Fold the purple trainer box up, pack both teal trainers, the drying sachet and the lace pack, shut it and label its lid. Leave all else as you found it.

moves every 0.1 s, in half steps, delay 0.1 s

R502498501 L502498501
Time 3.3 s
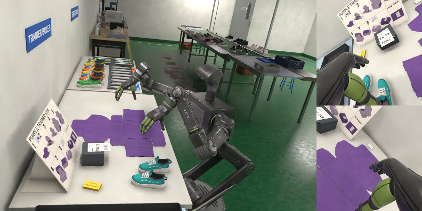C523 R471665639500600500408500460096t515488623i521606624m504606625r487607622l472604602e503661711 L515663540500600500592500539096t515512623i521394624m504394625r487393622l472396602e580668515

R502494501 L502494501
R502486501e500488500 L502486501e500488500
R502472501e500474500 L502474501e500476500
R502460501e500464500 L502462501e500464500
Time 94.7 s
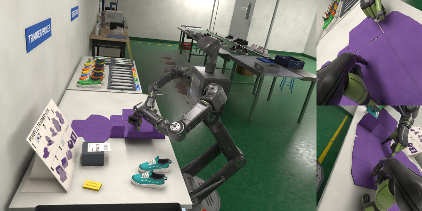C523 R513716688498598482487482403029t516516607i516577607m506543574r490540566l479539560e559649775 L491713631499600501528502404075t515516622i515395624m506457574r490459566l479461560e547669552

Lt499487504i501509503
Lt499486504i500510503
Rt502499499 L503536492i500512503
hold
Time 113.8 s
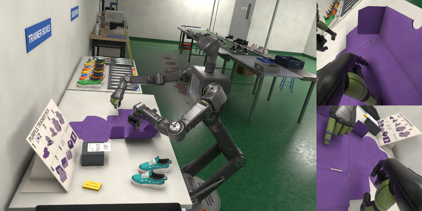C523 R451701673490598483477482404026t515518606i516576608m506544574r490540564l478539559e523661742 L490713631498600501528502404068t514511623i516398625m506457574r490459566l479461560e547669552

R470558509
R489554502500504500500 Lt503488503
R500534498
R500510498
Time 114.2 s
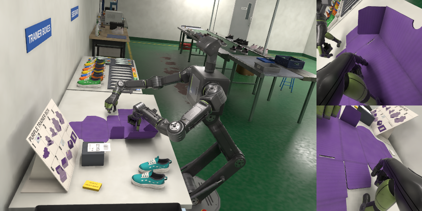C523 R444711675494598480468479407028t516517607i516577608m506543574r490540566l478539559e521665735 L490713631498600501528502404069t515511623i516398625m506457574r490459566l479461560e547669552

hold
L513538494t504488503
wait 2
R500498498
R501498496
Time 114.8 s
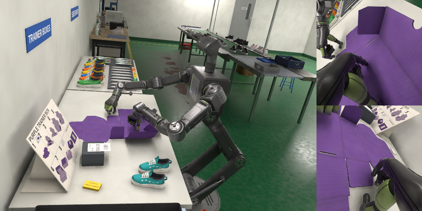C523 R444714675493598480468479408028t516517607i516577608m506543574r490540566l478539559e521666734 L490713631498600501528502404070t515512623i516399625m506457574r490459566l479461560e547669552

Li502510502
hold
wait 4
R500500500
R500504500
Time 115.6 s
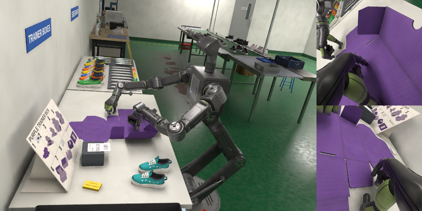C523 R443714674493598480468479408028t516517607i516577608m506543574r490540566l478539559e521666734 L490713631498600501528502404070t515512623i515399625m506457574r490459566l479461560e547669552

R500506498
R500508498
R500506498 Lt504488503
R500498498 Lt504489503
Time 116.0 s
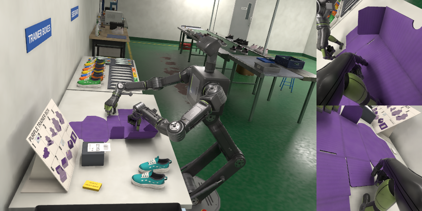C523 R443716674493598480468479408028t516517607i516577608m506543574r490540566l478539559e521666733 L490713631498600501528502404070t515512623i515399625m506457574r490459566l479461560e547669552

hold
Lt505490503
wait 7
R504498487
R506498475
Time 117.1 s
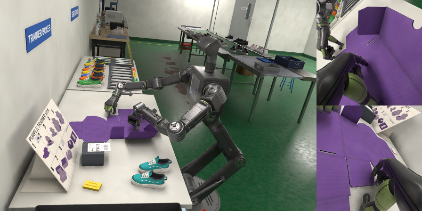C523 R443716674493598480468479408028t516517607i516577608m506543574r490540566l478539559e521666733 L490713631498600502528502404070t515513623i515399625m506457574r490459566l479461560e547669552

R506500479
R504500490
hold
Lt505490502
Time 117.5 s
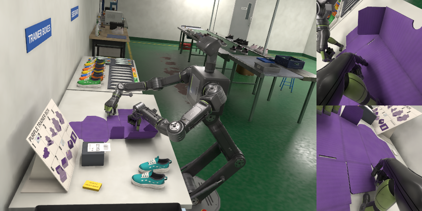C523 R444716671493598480468479408028t516517607i516577608m506543574r490540566l478539559e521667733 L490713631498600502528502404070t515513623i515399625m506457574r490459566l479461560e547669552

hold
hold
Lt505490503
Lt505491503
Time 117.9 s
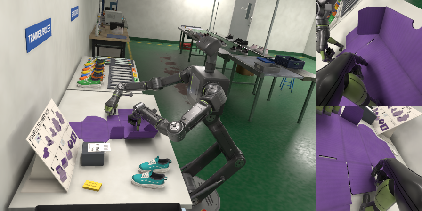C523 R444716671493598480468479408028t516517607i516577608m506543574r490540566l478539559e521667733 L490713631498600501528502404070t515513622i515399625m506457574r490459566l479461560e547669552

R501498494
R502498490t501500500 Lt505491502
hold
Lt505492502
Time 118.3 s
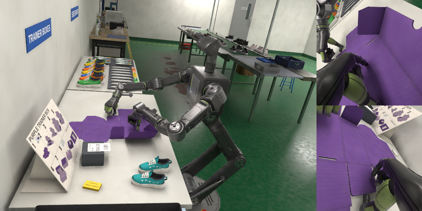C523 R444716670493598481468479408028t516517607i516577608m506543574r490540566l478539559e520667732 L490713631498600502528502404070t515513623i515399625m506457574r490459566l479461560e547669552

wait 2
Lt505492502
Lt505493502
Rt500500499
hold
R503498492 Lt505494501
R504496490
R501492492t501501499
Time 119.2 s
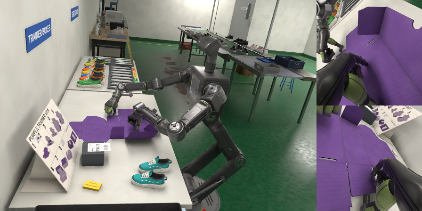C523 R444716670493598481468479408029t515516607i516577608m506543574r490540566l478539559e520667732 L490713631498600502528502404070t515513622i515399625m506457574r490459566l479461560e547669552

R501486492t502501499 Lt505495501
R501480492 Lt504495501
R502476490
R502472486t502502499
